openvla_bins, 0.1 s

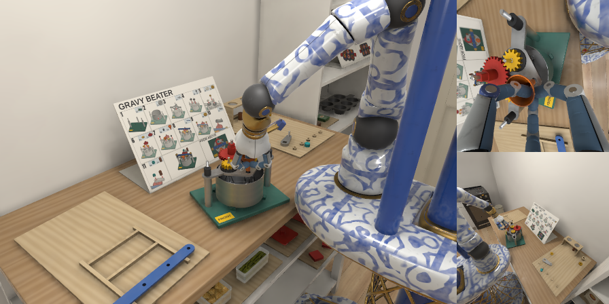R 57 35 966, -4 58 81, 8 81 -58, 2, tips 0 -10 132, 7 4 132, -7 4 132. Base. Camera 1526, 0 -88 -47

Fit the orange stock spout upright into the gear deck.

128 129 128 128 128 128 1 128 128 128 128 128 128 128 128 128 128 128 128
